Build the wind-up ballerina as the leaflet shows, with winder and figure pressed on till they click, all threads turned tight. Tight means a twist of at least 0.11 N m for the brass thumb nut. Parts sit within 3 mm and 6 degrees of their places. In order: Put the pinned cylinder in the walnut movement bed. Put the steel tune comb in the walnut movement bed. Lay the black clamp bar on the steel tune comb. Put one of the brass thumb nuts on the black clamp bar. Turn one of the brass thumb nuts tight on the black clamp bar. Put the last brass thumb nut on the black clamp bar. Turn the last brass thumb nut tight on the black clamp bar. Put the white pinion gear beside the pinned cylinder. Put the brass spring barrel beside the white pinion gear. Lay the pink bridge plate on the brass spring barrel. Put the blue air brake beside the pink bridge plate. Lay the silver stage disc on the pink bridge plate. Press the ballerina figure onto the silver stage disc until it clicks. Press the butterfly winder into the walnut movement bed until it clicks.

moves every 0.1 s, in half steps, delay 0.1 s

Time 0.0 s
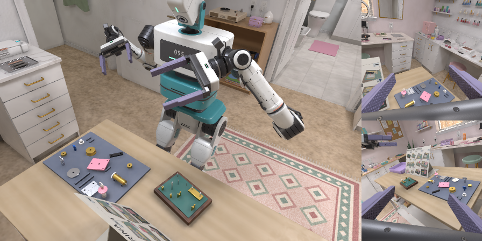C539 R429627501526527407411543487128e459661591 L484595403408530475466471589128e598627407

hold
B496500502
B484500508
B469500515
B456499521
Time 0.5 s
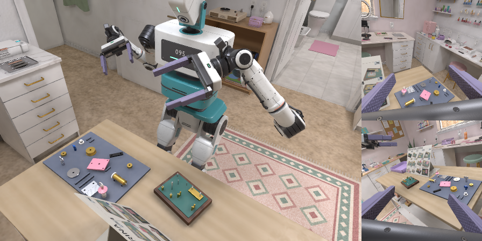C539 R433627504529527408411543485128e461661595 L489595407409530473464471589128e604627414

B447499525
B443499527
L503500501 B444499527
B450498524
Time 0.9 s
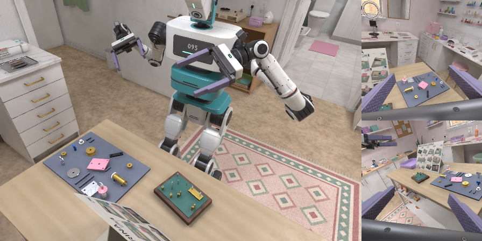C539 R445627516535527410412543479128e465661606 L508595424411530467458471586128e619627434

B460499519
L495502498 B473499513
B488500506
B499500505
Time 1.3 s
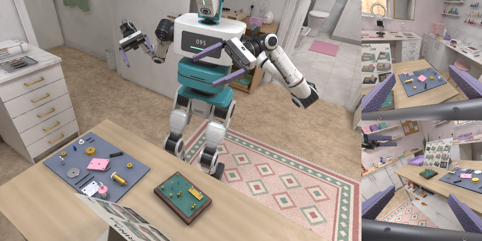C539 R454627526539527412413542474128e470661619 L522595437412530462454471584128e634627457

B503500513
B501500524
L503498501 B500500535
B499500544
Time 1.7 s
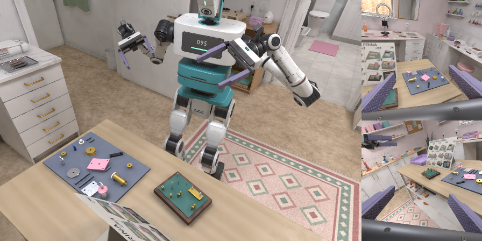C539 R455627520545527415415543469128e465661613 L529595435415530456448471580128e640627462

R501500497 L502500499 B499500553
L502500499 B499500561
B500500567
B500500572
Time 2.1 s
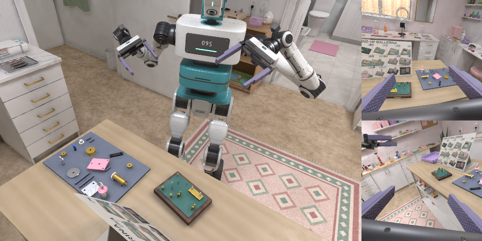C539 R463627505560527424422543454128e456661599 L551595435424530442435471570128e655627482

L500502500 B500500576
R500500500 B500500579
B500500579
R499500498500500500500 L500500500 B500500578
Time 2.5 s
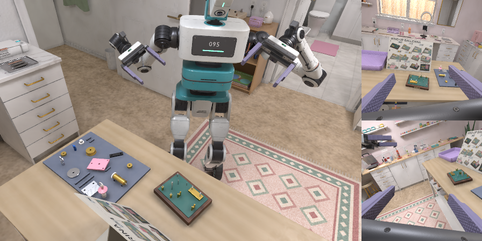C539 R477627487576527441435543437128e448661577 L578595440440530426420471553128e668627511

R500500500 B500500577
B500500574
B500500568
B500500562
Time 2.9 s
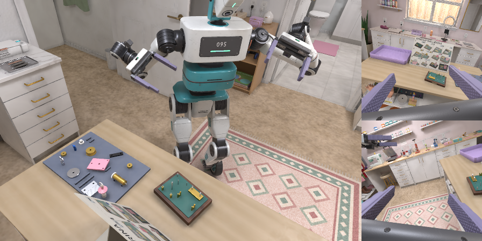C539 R493627475587527459451543424128e444661555 L603595451458530414410471534128e675627540

B500500555
R498500501 B500500547
L499500498 B500500537
B500500527
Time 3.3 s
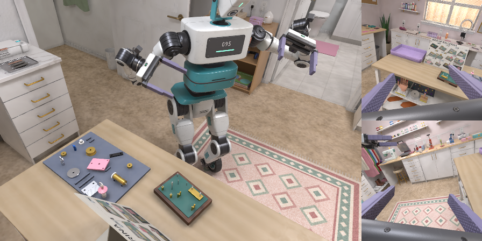C539 R505627468592527472463543418128e445661541 L617595461471530409406471520128e675627560

L497500499 B500500517
R498500501 L497500499
hold
hold
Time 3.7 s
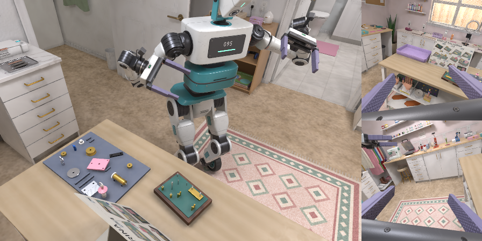C539 R507627467593527475465543417128e446661539 L619595463474530408406471517128e675627563

hold
hold
R490498487499500503492
R477496470498502505470
R457494446495502510500
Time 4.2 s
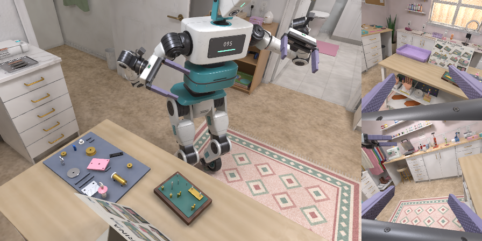C539 R506627466593528475464542416128e443659536 L619595463474530408406471517128e675627563

R442494424493504516460
R436494414494504517460
R432496411494504517460
R430502409491506516469
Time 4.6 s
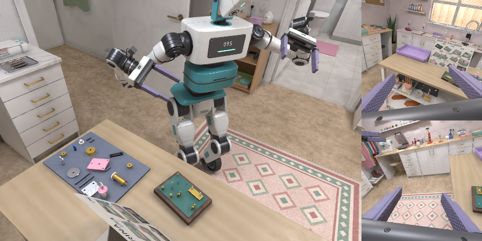C539 R493625449589537472459534416076e432651521 L619595463474530408406471517128e675627563

R430510409491506516477
R431522411492506518500e472458457
R433530412492506518494
R434540414494506517500
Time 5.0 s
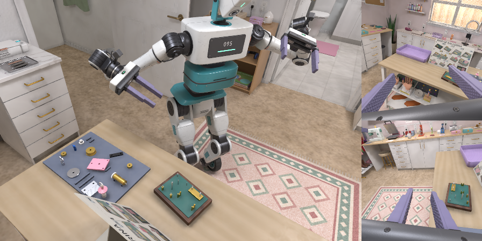C539 R478628430582546467452524415037e426643510 L619595463474530408406471517128e675627563

R435550416494506517500
R438558419493506516500
R441562422493506516500
R442568424493504516500
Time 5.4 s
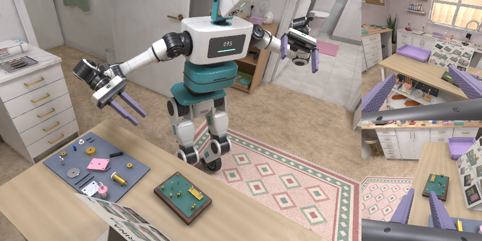C539 R467637414577552463448516416037e425638504 L619595463474530408406471517128e675627563

R441570427493504516497
R445566431493506516500
R451560436493506514500
R461548451495504510500
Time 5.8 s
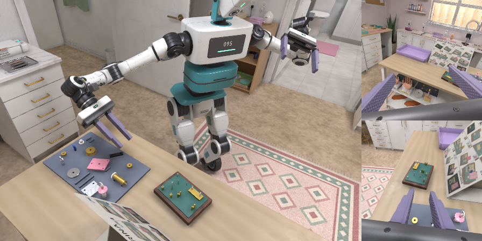C539 R453653397569559458445505417037e424632495 L619595463474530408406471517128e675627563

R472534466497502508500
R483524479498502505500
R491518488
R498514494499502503500
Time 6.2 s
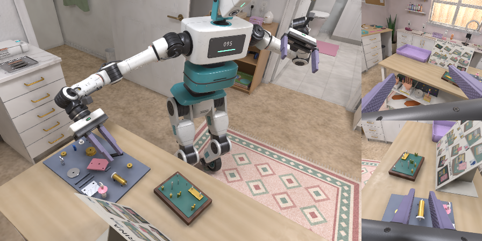C539 R448660390566561456444501417034e424630491 L619595463474530408406471517128e675627563

R499508498
R500504500
R500502500
hold
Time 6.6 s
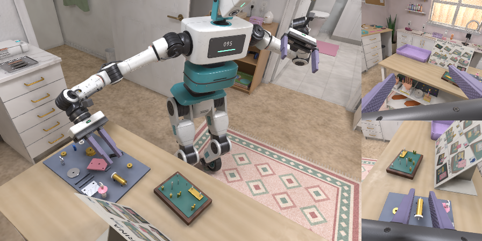C539 R448661389565561455443500418034e424631491 L619595463474530408406471517128e675627563

hold
R499514498
R500530496
R502550493502500499500
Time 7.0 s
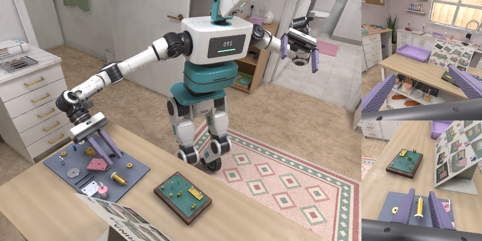C539 R448665389565562455443500418034e425631491 L619595463474530408406471517128e675627563

R507562491
R511564489500500500500
R512556491
R509546494
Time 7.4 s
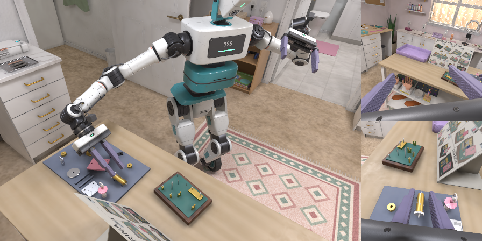C539 R450678387565562456443500418034e427635489 L619595463474530408406471517128e675627563

R505534496
R501524497
R500518500
R500510500
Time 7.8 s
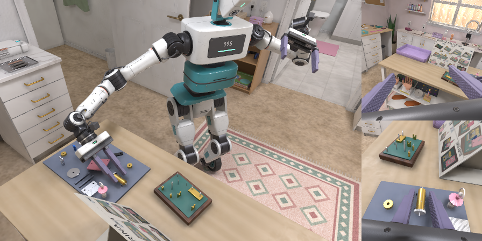C539 R450684386565562456443500418034e429637488 L619595463474530408406471517128e675627563

R500506500
hold
R500502500
hold
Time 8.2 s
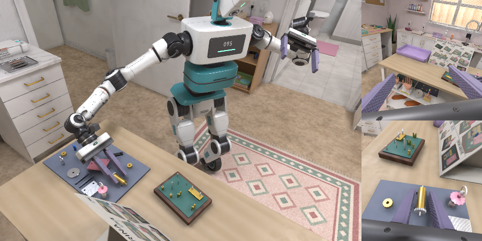C539 R450684386565562455443500418034e429637488 L619595463474530408406471517128e675627563

hold
hold
R500502500500500500494
hold
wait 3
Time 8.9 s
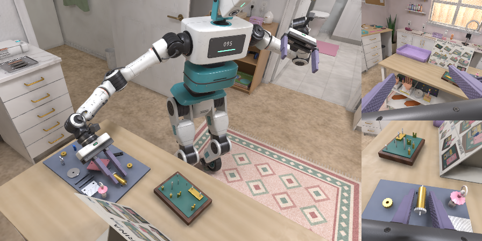C539 R450685386565562455443500418029e429637488 L619595463474530408406471517128e675627563

R497500499500500500494
hold
R500500500500500500494
hold
